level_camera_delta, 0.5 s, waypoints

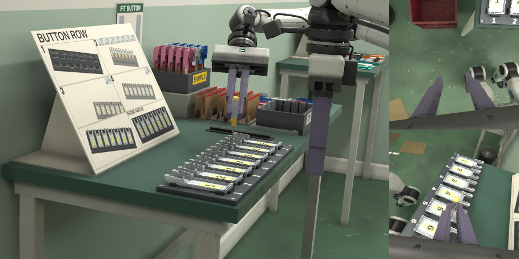R 106 276 1400, -8 73 -68, -99 0 11, 12. L 201 257 953, 0 100 0, 18 0 98, 51. Base. Camera 379, 1 22 97, 100 -6 0

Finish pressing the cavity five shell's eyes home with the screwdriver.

R500507500500500500488 L500500500500500500500 B500500500
